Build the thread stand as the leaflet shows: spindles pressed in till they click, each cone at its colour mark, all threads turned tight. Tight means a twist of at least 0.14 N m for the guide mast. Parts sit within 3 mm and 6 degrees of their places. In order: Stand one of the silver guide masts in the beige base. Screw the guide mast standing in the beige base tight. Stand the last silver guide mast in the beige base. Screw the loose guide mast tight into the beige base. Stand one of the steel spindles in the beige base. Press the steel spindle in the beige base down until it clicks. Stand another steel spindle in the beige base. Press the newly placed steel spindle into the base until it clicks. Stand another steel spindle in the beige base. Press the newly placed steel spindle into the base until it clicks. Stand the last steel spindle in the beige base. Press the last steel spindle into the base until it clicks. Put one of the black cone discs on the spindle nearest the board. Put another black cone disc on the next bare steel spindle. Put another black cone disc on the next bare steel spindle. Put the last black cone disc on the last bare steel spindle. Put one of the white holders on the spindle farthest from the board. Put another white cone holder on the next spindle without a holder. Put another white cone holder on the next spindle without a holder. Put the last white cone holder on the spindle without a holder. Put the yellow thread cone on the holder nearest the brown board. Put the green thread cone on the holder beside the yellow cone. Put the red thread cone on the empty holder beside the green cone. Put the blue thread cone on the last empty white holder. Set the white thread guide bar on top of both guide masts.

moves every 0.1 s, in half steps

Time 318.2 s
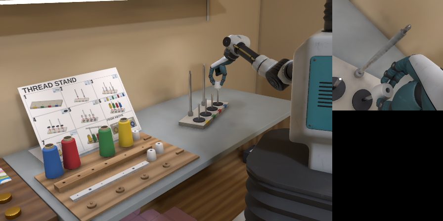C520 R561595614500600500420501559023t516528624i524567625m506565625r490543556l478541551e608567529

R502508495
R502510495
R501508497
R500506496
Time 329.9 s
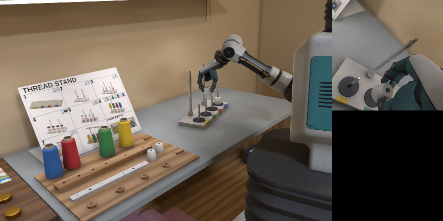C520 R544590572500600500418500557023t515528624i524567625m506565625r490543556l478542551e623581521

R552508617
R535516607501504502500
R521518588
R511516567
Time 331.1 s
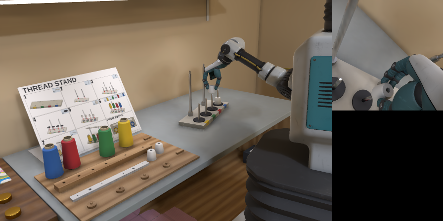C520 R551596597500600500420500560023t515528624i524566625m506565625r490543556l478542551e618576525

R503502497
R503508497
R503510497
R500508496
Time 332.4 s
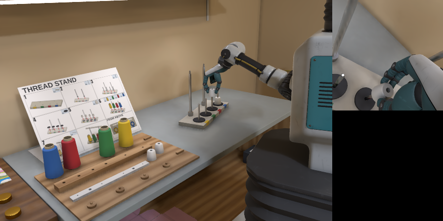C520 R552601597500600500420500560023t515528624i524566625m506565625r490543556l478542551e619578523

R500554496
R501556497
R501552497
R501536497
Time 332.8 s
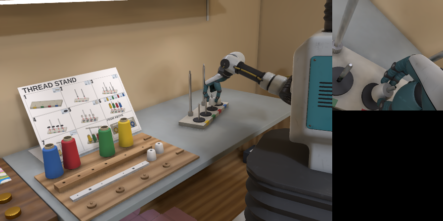C520 R552613597500600500420500560023t514528624i524566625m506565625r490543556l478542551e619582521

R500522496t501510498i499495499m501495498
R501508497t500503499i500498499m500498499
Rt500499500i500501500m500501500
Rt500497500i500503500m499503500
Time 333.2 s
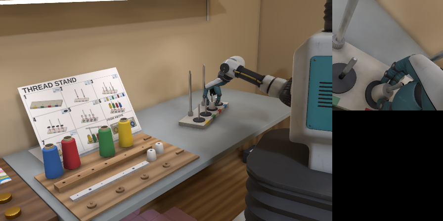C520 R552616597500600500420500560025t514526624i524567625m506566625r490543556l478542551e619583520

R500496496t500496500i500505500m500505500
Rt500494500i500506500m500507500r500498504l500498504
Ri500504500r500499504l500499503
Rt501498500m500502500r500498507l501498506
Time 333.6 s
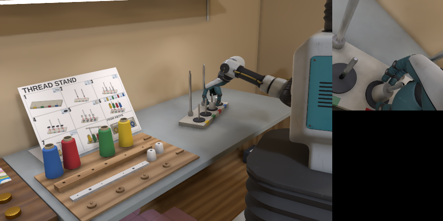C520 R552616597500600500420500560036t514522624i524573625m506572625r490542558l478541553e619583520

Rl501500503
Rr500499505l500500503
Rr500500502l500500502
Rr500500502
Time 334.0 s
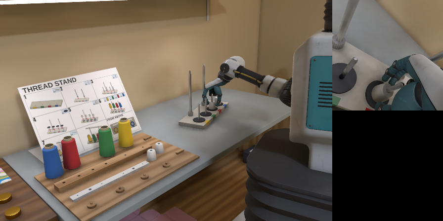C520 R552616597500600500420500560038t515521624i524574625m506573625r490540565l478540558e619583520

hold
Rl500500501
R499488498
R499472498
R501450497l501499501
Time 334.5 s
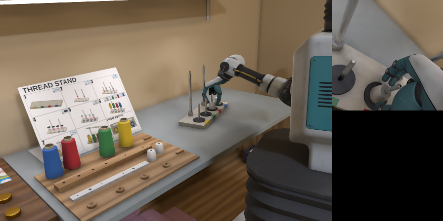C520 R552613597500600500420500560038t515521624i524574625m506573625r490540566l478540559e619583520

R501430497
R501424497t500497500i500503500m501503500
R500432496
R499448487500502500500i500502500
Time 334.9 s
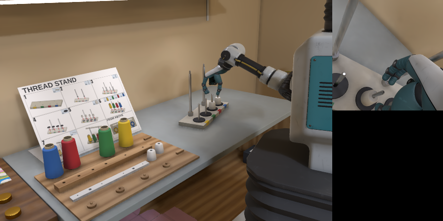C520 R552601597500600500420500560043t515518624i524576625m507576625r490540566l479539560e619578523

R498460477500506500500m500501500
R495468455500514500500
R491472428500524500500
R489472406500530500500
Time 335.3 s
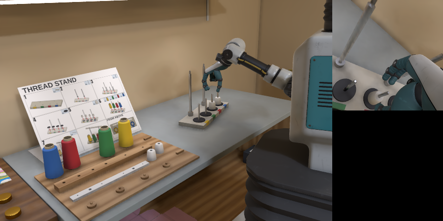C520 R550595587500600501427499569043t515518624i524576625m507576625r490540566l479539560e624578523

R485476394498534501500
R485478401498532501500
R484484416497528499500
R487488439499520498500
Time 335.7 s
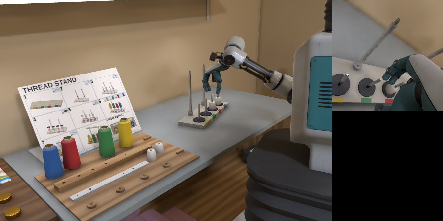C520 R548592569500600500443500582043t515518624i524576625m507576625r490540566l479539560e625584519

R490492457499514498500
R494494474500508500500
R498494488
hold
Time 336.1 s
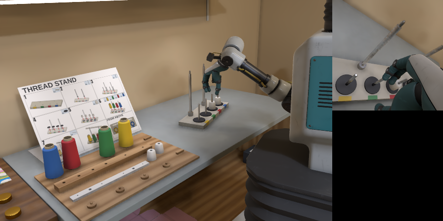C520 R547591565499600500447499585043t515518624i524576625m507576625r490540566l479539560e620589516

hold
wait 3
R499498496
R497498497
hold
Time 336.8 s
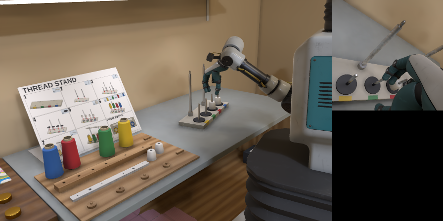C520 R547591565500600500447500585043t515518624i524576625m507576625r490540566l479539560e619589515

hold
hold
hold
B502507500
B505518500
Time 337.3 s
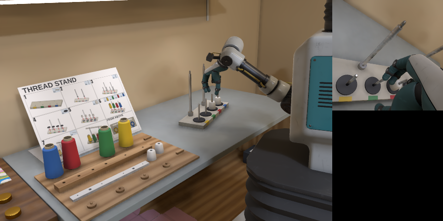C520 R546591565499600500447500585043t515518624i524576625m507576625r490540566l479539560e618589515

B509532500
B512544501
B515555501
R494496496499500498500 B516561501
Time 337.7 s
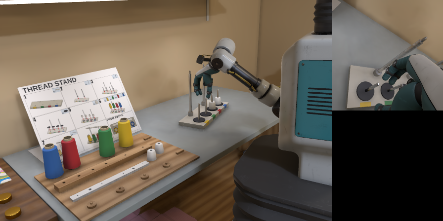C520 R534591553499600500447499585043t515518624i524576625m507576625r490540566l479539560e605590503

B517565501
B517563501
B517561501
B515554501
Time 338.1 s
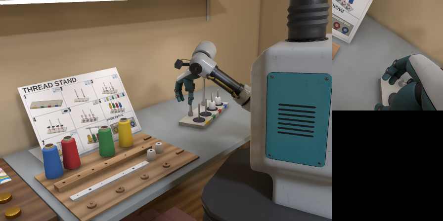C520 R516591536500600500446500584043t515518624i524576625m507576625r490540566l479539560e586589485

B512546501
B509534500
B506522500
hold
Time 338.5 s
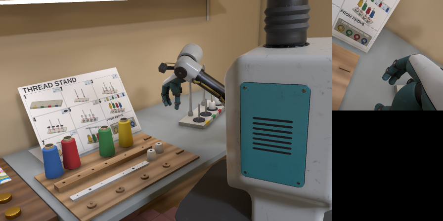C520 R502591524500600500447500584043t515518624i524576625m507576625r490540566l479539560e575589475

hold
hold
hold
hold
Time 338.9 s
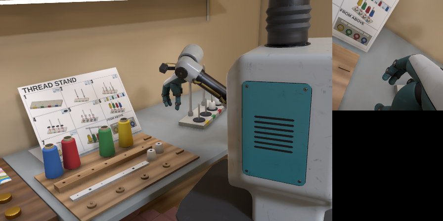C520 R503592524500600499446501584043t515518624i524576625m507576625r490540566l479539560e575589474

hold
hold
hold
hold
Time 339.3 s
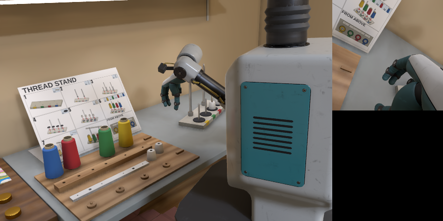C520 R502591523500600500446500584043t515518624i524576625m507576625r490540566l479539560e574589474

hold
hold
R492506484500506500500
R484518470500512500500
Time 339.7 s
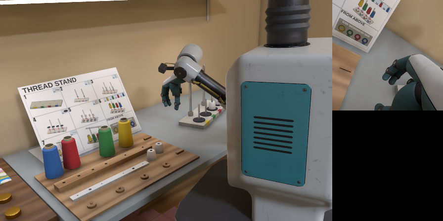C520 R502592523500600500447500585043t515518624i524576625m507576625r490540566l479539560e573590473

R471536447500522500500
R464546430502530499500
R457554416500536500500
R458556413500538500500
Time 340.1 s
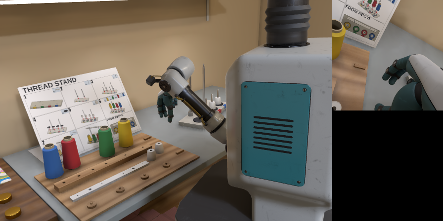C520 R495600511499600500464500593043t515518624i524576625m507576625r490540566l479539560e553605455

R461550423499534498500
R469544432501528497500
R480530454501520497500
R488522470500512500500
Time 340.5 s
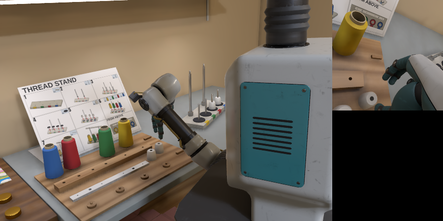C520 R489609498500600500483500599043t515518624i524576625m507576625r490540566l479539560e539611432

R495508487500506500500
hold
hold
R500510496
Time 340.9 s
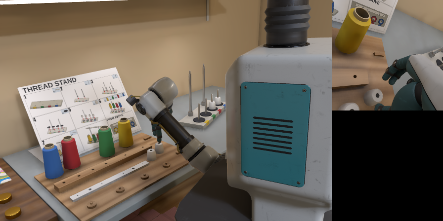C520 R488611497500600500486500599043t515518624i524576625m507576625r490540566l479539560e538612430

R500522494
R500536494
R500538496
R501532497t500504500i500498500m500497500r500500499l500500499
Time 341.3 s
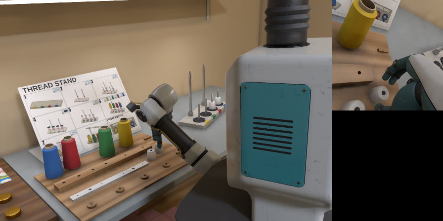C520 R488617496500600500485500599043t515518624i524576625m507576625r490540566l479539560e540613427

R501520497t500502500i500497500r499500500l500501500
R499508498t500505500r500500499l500500499
Rt500499500i500501500r500500501l500500501
Rt500505500i500498500m500497500r500500499l500500499
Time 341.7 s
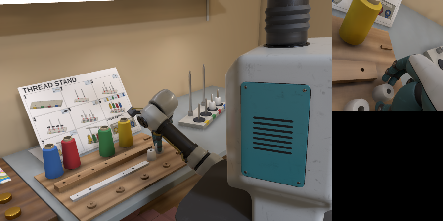C520 R488621496500600500485500599037t515521624i524574625m506573625r490540566l479539559e542614426

Rt500503500i500495500m500495500r500500501l500500501
Ri500495500m500495500
Rt500503500i500495500m500495500
Rt500503500i500495500m500495500
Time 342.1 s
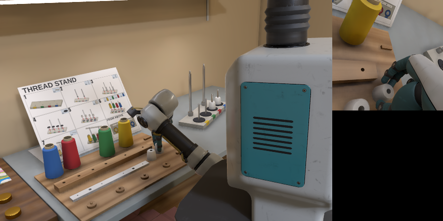C520 R488621496500600500485500599029t515525624i524569625m506568625r490540567l478539560e542614426

Rt500503500m500495500
Rt500498500i500495500m500500499
Ri500495500m500501499
Ri500495500
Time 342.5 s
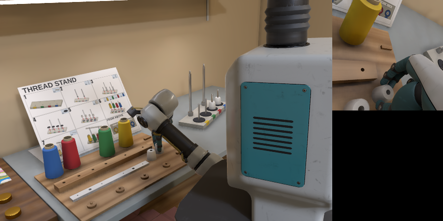C520 R488621496500600500485500599027t515523624i524564626m507567625r490540567l478539560e542614426

Rt500507499i500500499m500497499r500500499l500500499
Rt501512498i499499499m500494499r500500497l501500497
Rt501509498i499500499m500496499
Rt501507499i499497499r500500497l501501497
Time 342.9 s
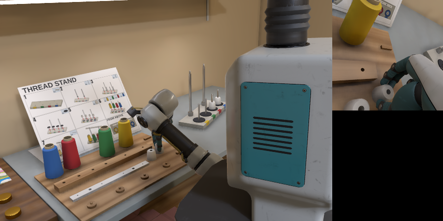C520 R488621496500600500485500599024t515526624i524564625m507566625r490540564l479539558e542614426

Rt500508499i499496499m499495499r500500497l501500497
Rt500509498i499495499r500500497l500500498
Rr500500497l500500498
Rm500495498r500500497l500500498
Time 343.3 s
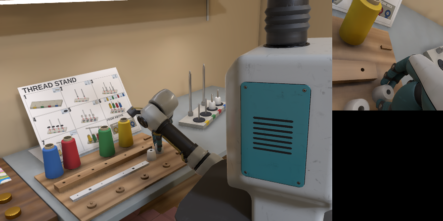C520 R488620496500600500485500599024t515526624i523564625m506565625r490540561l479539555e542614426

R502492499l500501498
R504482500r500501498l500501498
R513472512
R526470528500502500500
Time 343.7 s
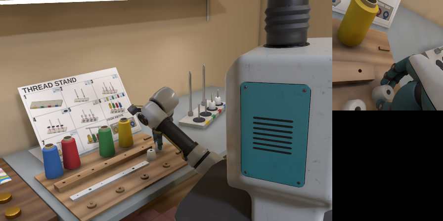C520 R489618497500600500485500599024t515525624i523564625m506565625r490540558l478540552e542613428

R542466552i500496499r500501498l500501499
R556462573500502500500
R566454588500504500500
R572450597r499502499
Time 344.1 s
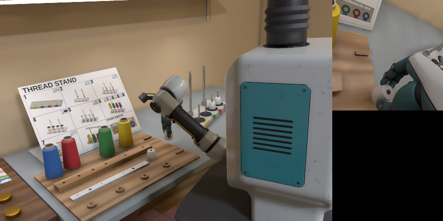C520 R499612511500600500487500599024t515525624i524564625m506565625r490541556l478541551e554610447

R572446597500504500500
R572442597502504499500t500511498m500494498
R571442595t500513497i499495498
R571440595501504502500t500511498i499495499
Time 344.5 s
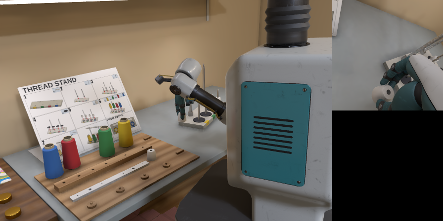C520 R513602530501600500490500599023t515526624i524563625m506565625r490543556l478542551e575594470

R573444594501504502500t501512497
R576446595501504502500t501514496i499494498m500493497
R577456599i499494498
R575466604500504500500t501513497
